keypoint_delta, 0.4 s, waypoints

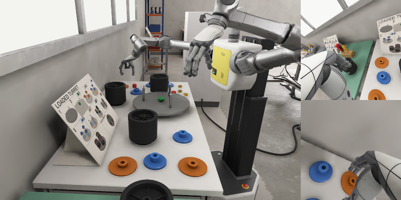R -173 430 1588, 1 100 -1, -95 1 32, 71, tips 12 8 134, 26 95 136, 7 95 136, -11 43 71. L 169 183 739, 0 100 0, 72 0 70, 104, tips 9 10 133, 25 -112 135, 7 -113 135, -11 -113 131. Base. Camera 568, 0 38 93, 100 0 0

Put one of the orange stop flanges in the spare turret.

R445520576497501485500500515t500500500i500500500m500500500r500500499
